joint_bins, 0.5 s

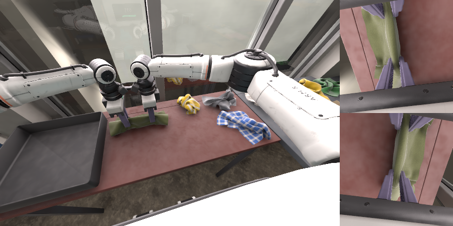R joints 89 11 -95 75 91 -85 -26, 506 -20 844, 0 0 -100, 100 0 0, 16. L joints 92 24 -100 84 93 -82 -29, 506 99 845, 0 0 -100, -100 0 0, 16. Torso joints 313. Base. Head -14 49. Camera 146 -19 1279, 64 -16 -75, -25 -97 0

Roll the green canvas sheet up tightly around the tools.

134 132 133 138 131 121 134 22 134 132 132 137 132 121 133 21 128 128 128 128 128 128
